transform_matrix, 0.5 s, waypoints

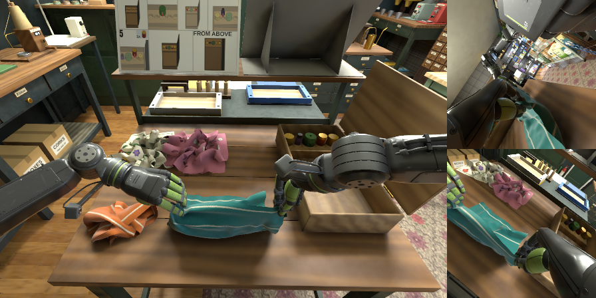R 385 -121 129, -20 16 -97, 97 17 -18, 0, tips 15 37 125, 21 50 126, 4 48 125, -12 47 122, -27 49 109. L 390 118 111, 7 -58 -81, 45 74 -49, 0, tips 13 -48 124, 22 -54 127, 1 -49 127, -13 -47 122, -28 -49 109. Base. Head 0 40. Camera 108 14 538, 76 -1 -65, 0 -100 1
right matrix: -0.133 0.970 -0.203 0.385 0.974 0.166 0.157 -0.121 0.186 -0.177 -0.967 0.129; gripper: 0.000; thumb: 0.015 0.037 0.125; index: 0.021 0.050 0.126; middle: 0.004 0.048 0.125; ring: -0.012 0.047 0.122; little: -0.027 0.049 0.109
left matrix: -0.888 0.453 0.075 0.390 0.329 0.742 -0.584 0.118 -0.320 -0.494 -0.809 0.111; gripper: 0.000; thumb: 0.013 -0.048 0.124; index: 0.022 -0.054 0.127; middle: 0.001 -0.049 0.127; ring: -0.013 -0.047 0.122; little: -0.028 -0.049 0.109
base: 0.000 0.000 0.000
head: -0.001 0.699

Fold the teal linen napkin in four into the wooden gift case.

right matrix: -0.128 0.966 -0.225 0.362 0.978 0.160 0.130 -0.121 0.162 -0.203 -0.966 0.109; thumb: 0.019 0.071 0.110; index: 0.019 0.031 0.117; middle: 0.005 0.040 0.121
left matrix: -0.889 0.451 0.079 0.366 0.333 0.757 -0.562 0.119 -0.313 -0.474 -0.823 0.094; thumb: 0.019 -0.076 0.110; index: 0.019 -0.032 0.117; middle: 0.005 -0.039 0.120
